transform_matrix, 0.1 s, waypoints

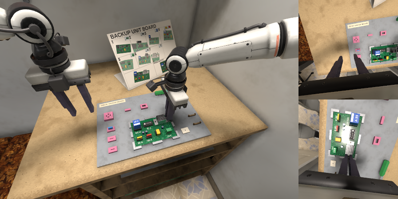R 473 -111 52, -1 0 -100, 98 21 -1, 6. L 440 200 160, 0 0 -100, 21 -98 0, 46. Base. Head -4 46. Camera 150 -6 495, 69 -5 -72, -7 -100 0
right matrix: -0.211 0.977 -0.005 0.473 0.977 0.211 -0.003 -0.111 -0.002 -0.006 -1.000 0.052; gripper: 0.006
left matrix: 0.977 0.213 0.001 0.440 0.213 -0.977 0.000 0.200 0.000 0.000 -1.000 0.160; gripper: 0.046
base: 0.000 0.000 0.000
head: -0.069 0.804

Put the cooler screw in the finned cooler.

right matrix: -0.215 0.977 -0.003 0.473 0.977 0.215 -0.007 -0.111 -0.006 -0.005 -1.000 0.049; gripper: 0.000
left matrix: 0.977 0.213 -0.005 0.440 0.213 -0.977 0.003 0.199 -0.004 -0.004 -1.000 0.160
base: 0.000 0.000 0.001
head: -0.071 0.800
